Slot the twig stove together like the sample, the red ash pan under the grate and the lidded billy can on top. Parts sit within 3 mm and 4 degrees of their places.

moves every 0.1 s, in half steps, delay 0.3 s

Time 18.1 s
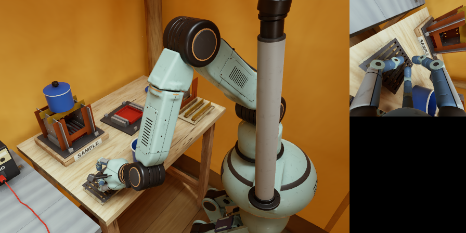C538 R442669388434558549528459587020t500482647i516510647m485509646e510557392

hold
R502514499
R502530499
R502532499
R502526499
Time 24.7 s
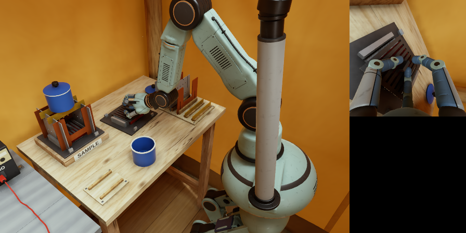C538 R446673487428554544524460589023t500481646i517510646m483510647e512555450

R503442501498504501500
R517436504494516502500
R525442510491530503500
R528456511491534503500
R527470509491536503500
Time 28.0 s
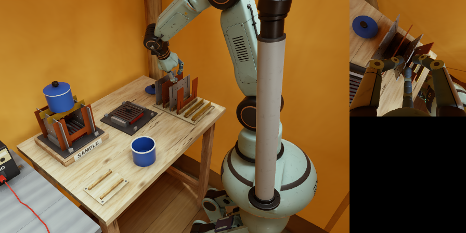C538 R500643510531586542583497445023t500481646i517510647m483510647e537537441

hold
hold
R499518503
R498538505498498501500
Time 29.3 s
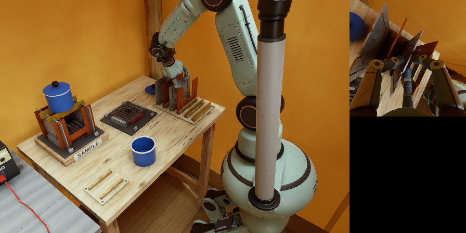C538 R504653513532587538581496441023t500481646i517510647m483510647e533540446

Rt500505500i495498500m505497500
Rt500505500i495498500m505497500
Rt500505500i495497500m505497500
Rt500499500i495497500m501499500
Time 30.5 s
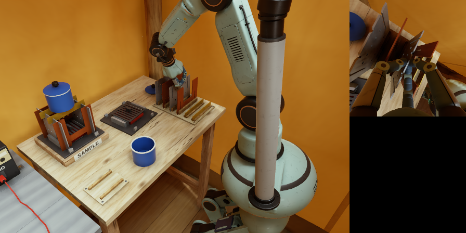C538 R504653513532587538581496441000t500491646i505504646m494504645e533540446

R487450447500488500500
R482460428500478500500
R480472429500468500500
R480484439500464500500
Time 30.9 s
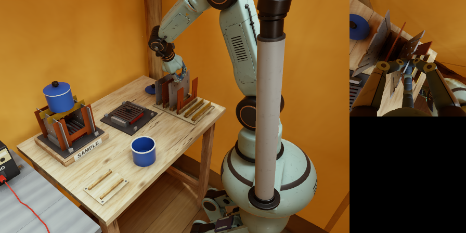C538 R503646510530587539582497443000t500491646i504504645m495504645e536538443

R477488444498464501500
R473488446498464501500
R472488448500464500500
R468488450499464503500
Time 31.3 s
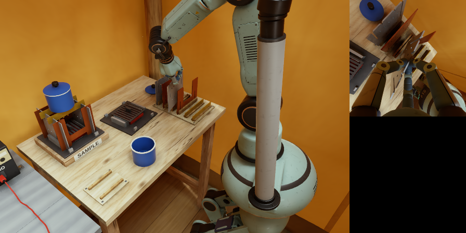C538 R498640495520587546594497465000t500491646i504504645m495504645e545533433

R464490454499464503500
R461490457498464501500
R457490460498464501500
R453490466500464500500
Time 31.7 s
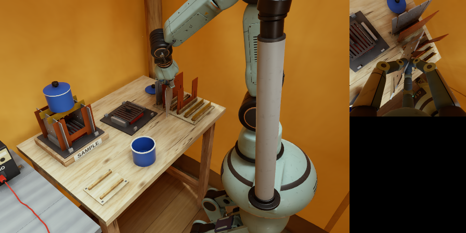C538 R491638484506587549600498492000t500491646i504504645m495504645e552531428

R451492471501464502500
R446494475499464503500
R444494480498464501500
R444496487498464501500
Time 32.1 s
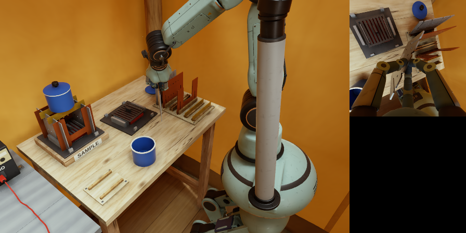C538 R481636475492587549598498520000t500491646i504504645m495504645e555531427

R442496494499464503500
R444498498501464502500
R442500500501464502500
R442502505499462503500
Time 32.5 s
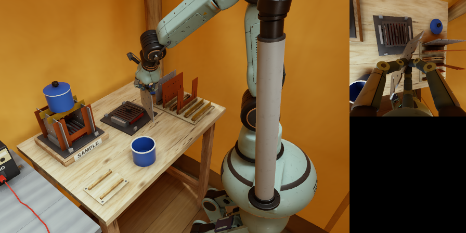C538 R466636471477587543587499549000t500491646i504504645m495504645e551531428

R441502509499462503500
R441506513501464502500
R437510515501466502500
R442518517499474503500
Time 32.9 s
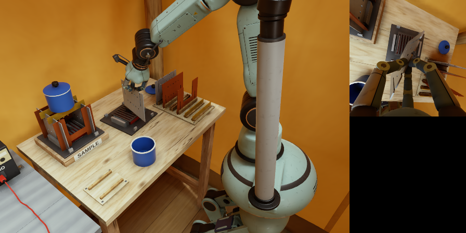C538 R455636471466587536572500569000t500491646i504504645m495504645e547533430

R454528515499482503500
R472526510500490500500
R488512502
hold
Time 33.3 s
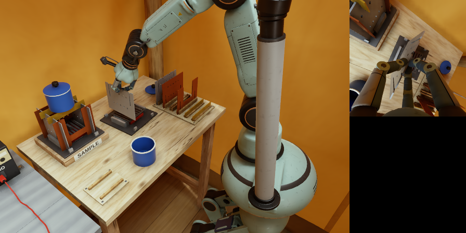C538 R441640474458587527555500583000t500491646i504504645m495504645e537536433

hold
hold
hold
R501508497
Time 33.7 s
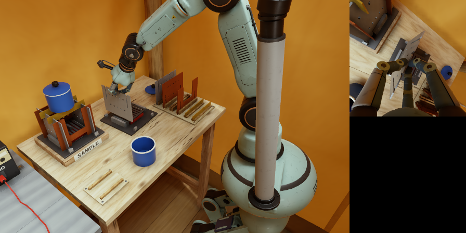C538 R439643475458587526553500585000t500491646i504504645m495504645e532538435

R500516496500498500500
R501520497
R502520499
R500520500
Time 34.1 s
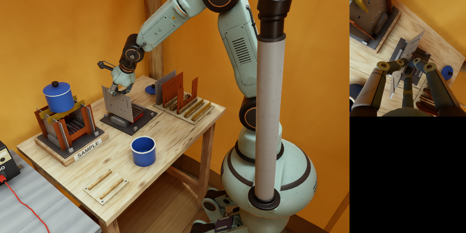C538 R439645475457587526553500585000t500491646i504504645m495504645e532538436

R500520500
R502520499
R502520499
R500512500
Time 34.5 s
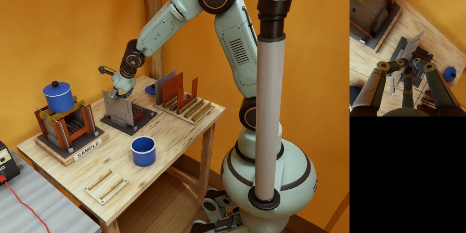C538 R438650475457587526552500585000t500491646i504504645m495504645e529540437

hold
hold
R500502500t500521487i477485480m524485480
Rt500507496i491494494m509495494
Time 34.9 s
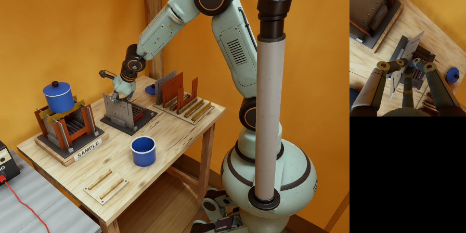C538 R438653475457587526552500585000t500491646i504504645m495504645e527541437

Rt500499500i501500500m499500500
Rt500497500i502501500m497501500
Rt500496500i504502500m496502500
R500500500t500492500i508504500m493503500
Rt500492500i508503500
Rt500497500m495502501
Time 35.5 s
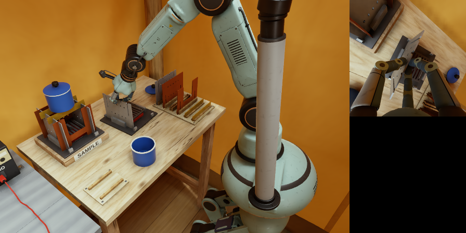C538 R438653475457587526552500585004t500488646i507506646m492506646e527541437

hold
Rm498501501
hold
hold
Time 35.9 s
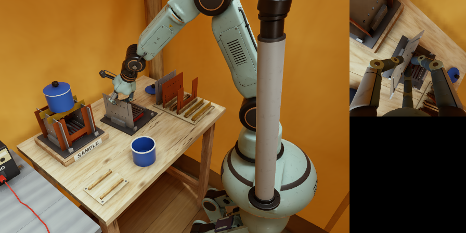C538 R438653475457587526552500585019t500482646i515509646m486508646e527541437

hold
R500476500
R503450501
R512434510503510501500
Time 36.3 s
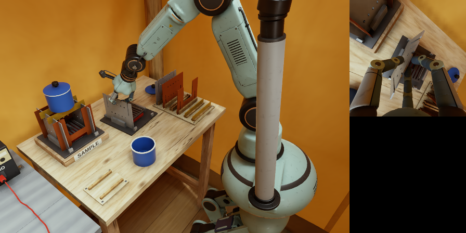C538 R438653475457587526552500585020t500482646i515509646m485509647e527541437

R520432520506520500500
R526452524508528499500
R528474530509532501500
R530488534511534502500
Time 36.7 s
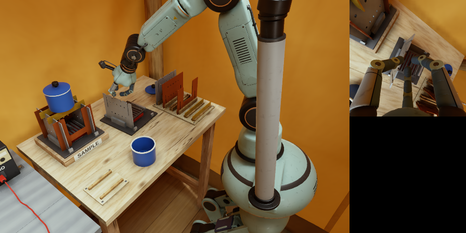C538 R441640477459586531558499581020t500482646i515509646m485509647e535537435

R532494533511536502500
R531498531511536500500
R531500531511536500500
R532502533513536500500
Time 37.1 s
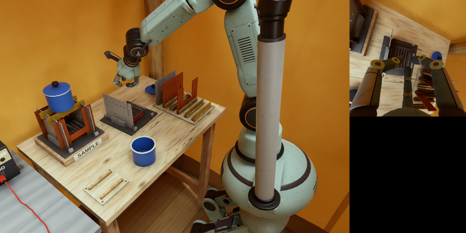C538 R447637483466583544575495566020t500482646i515509646m485509647e537536433

R532504533513536500500
R531506531511536502500
R532508533511536502500
R532508533511534500500
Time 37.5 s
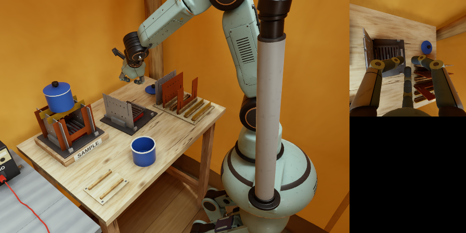C538 R454637491480579558590490543020t500482646i515509646m485509647e535537434

R529508532511534500500
R531510531511536500500
R532510533511536500500
R530510534511534500500
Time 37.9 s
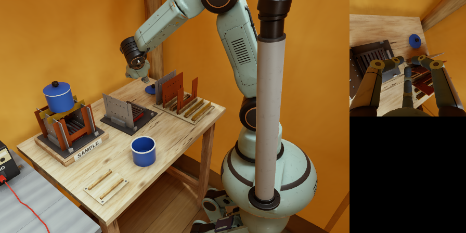C538 R462638499496574568598489517020t500482646i515509646m485509647e531539435

R530510534511534500500
R532510533511536500500
R532508533511536500500
R530508534511534500500
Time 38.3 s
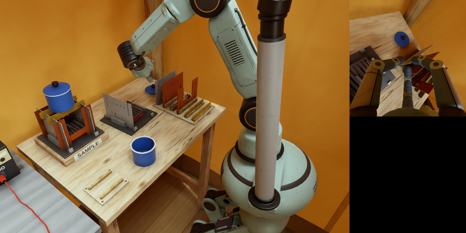C538 R469640507515568572599490489020t500482646i515509646m485509647e525542438

R530510536513536500500
R533508537513536500500
R536506540511532502500
R539506541507524502500
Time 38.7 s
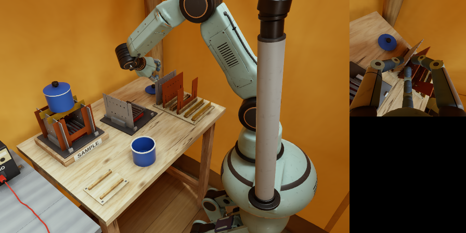C538 R476642514534563570592492462020t500482646i515509646m485509647e519547443

R537504537504516500500
R524500523
R507500508
hold
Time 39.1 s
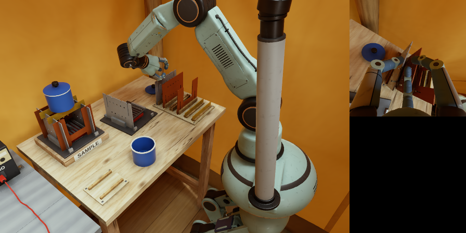C538 R485643523548559565582496443020t500482646i515509646m485509647e515552449

hold
hold
R500502500
R500516500
R502530499500502500500
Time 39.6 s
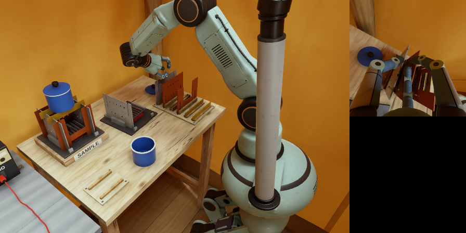C538 R487643525550558565581497441020t500482646i515509646m485509647e515553451

R502536499
R500536500
R500532500
R500528500
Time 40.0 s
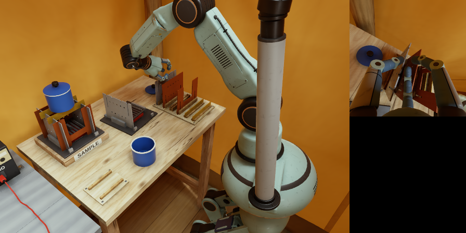C538 R487647525550558564580497441020t500482646i515509646m485509647e514554452

R499516498
hold
R500500500
hold
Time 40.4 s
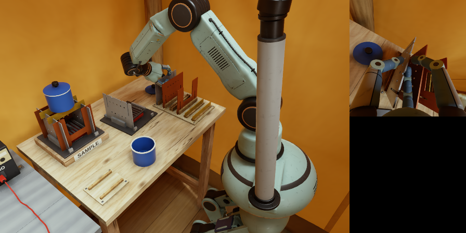C538 R487654525550558564580496440020t500482646i515509646m485509647e510558454

Rt500505500i497498500m504497500
hold
Rt500505500i497498501m505497500
Rt500505500i496498500m505497499
Rt500505500i496498500m505497500
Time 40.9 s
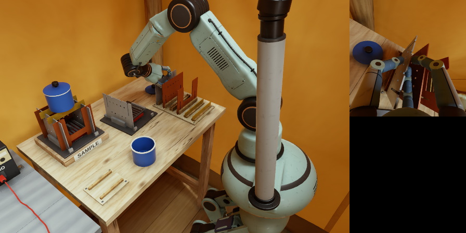C538 R487655525550558564580497440018t500483646i515508646m485509647e510558454

Rt500503500i495497500m505497500
Rt500499500i496497500m505497500
Rt500506497i494496497m507495496
Rt500518490i483490487m518488486
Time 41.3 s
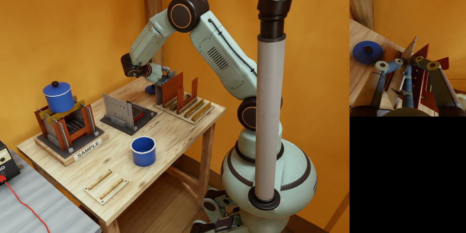C538 R487655525550558564580497440007t500489647i511506647m490506647e510558454

Rt500527483i473484476m528483475
R500496500t500529480i470482472m530481471
R500476500
R497454499502498499500t500527481m530481470
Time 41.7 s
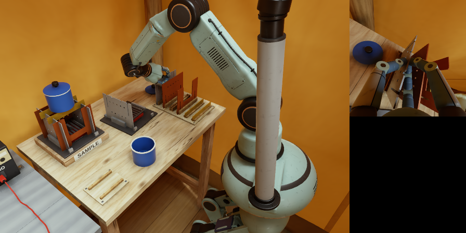C538 R487655525550558564580497440000t500490647i507504646m495504646e510558454

R487452488500486500500
R477460479500474500500
R475474477500468500500
R480488480500466500500
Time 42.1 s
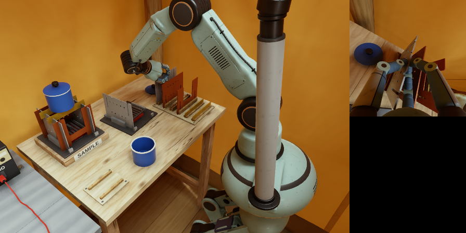C538 R486649525549558565581497442000t500492646i505504645m495504646e514554451

R482496481500464500500
R482496481501462502500
R480496482501464502500
R480498482498464501500
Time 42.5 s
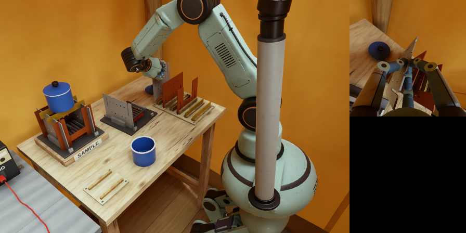C538 R481644521534558574592497461000t500492646i505504645m495504646e518549446

R481500484498464501500
R483500483501462502500
R483498483501464502500
R483498483500464500500
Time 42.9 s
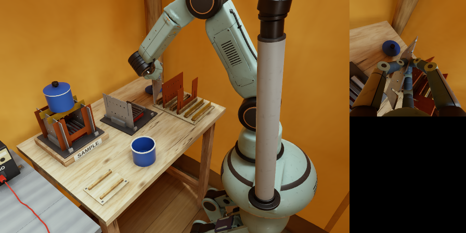C538 R476644517512558580599497488000t500492646i505504645m495504646e524544442

R483498483498464501500
R483498483499464503500
R483500483501464502500
R482500485501464502500
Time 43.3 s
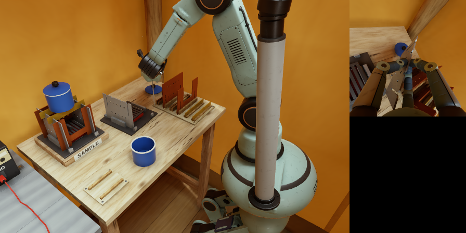C538 R472644513488558581599498516000t500492646i505504645m495504646e529540439

R482500485500462500500
R482498485500464500500
R483498483499466503500
R484498485499466503500
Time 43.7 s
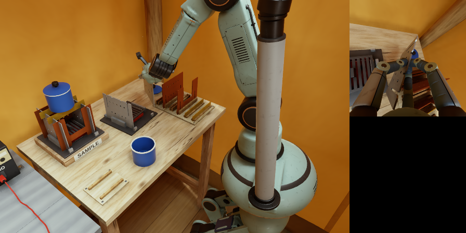C538 R467645509466558574591499542000t500492646i505504645m495504646e534538438

R484498487500468500500
R482498487500470500500
R482498487501470502500
R482498485501472502500
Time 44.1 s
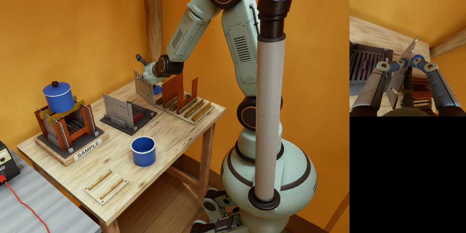C538 R463645505446558561575500567000t500492646i505504645m495504646e538537439

R478498481500476500500
R477498479500480500500
R484498487
hold
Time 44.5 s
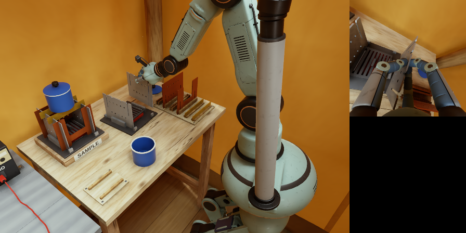C538 R459645503435558550561500579000t500492646i505504645m495504646e538537440

hold
hold
R500508500499498498500
R497516499499496498500
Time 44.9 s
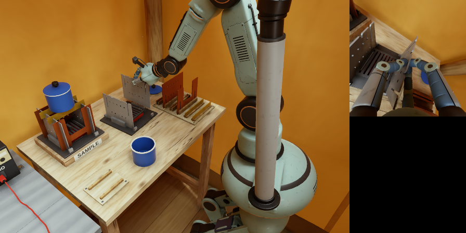C538 R455645500431558544554500584000t500492646i505504645m495504646e537537441

R497518499
R500518500
R502520499
R502522499
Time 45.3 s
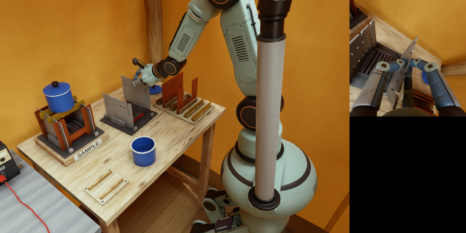C538 R455647500431558542552500585000t500492646i505504645m495504646e535538442

R500522500
R502520499
R502510499
hold
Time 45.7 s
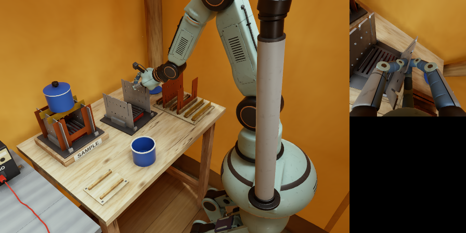C538 R455652500431558542552500585000t500492646i505504645m495504646e532541445

hold
R500502500t500514492i484490488m517489487
Rt500499500i499500500m501500500
Rt500498500i502501500m498501500
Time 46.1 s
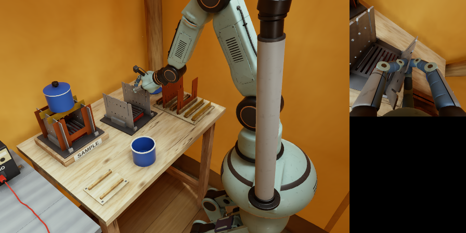C538 R455655500431558542552500585000t500491646i506505645m495504646e531541446

Rt500497500i503502500m497502500
Rt500493500i506503500m492504500
Rt500492500i506503501m492503500
Rt500495500i506502501
Rt500499500
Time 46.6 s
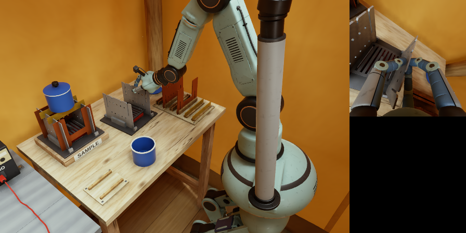C538 R455655500431558542552500585006t500488647i508506645m492506646e531541446

hold
Rm499500500
hold
hold
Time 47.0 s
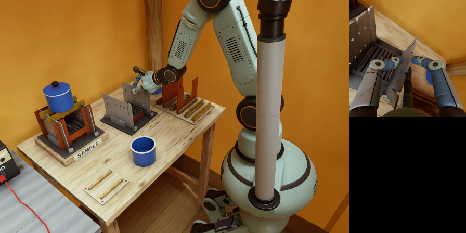C538 R455655500431558542552500585019t500482647i515509646m485509646e531542446

R500474500
R500446500502498499500
R503426501512496498500
R506416504519492495500
R512426508526488488500
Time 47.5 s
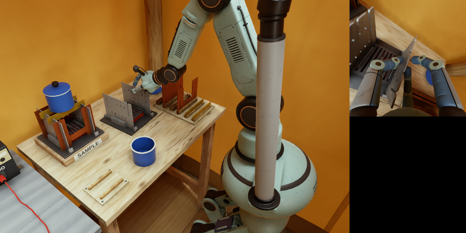C538 R455653500431558542552500585019t500482647i515509646m485509646e532540445

R518442515527488481500
R525456521525490476500
R531468525524490474500
R538480527523490470500
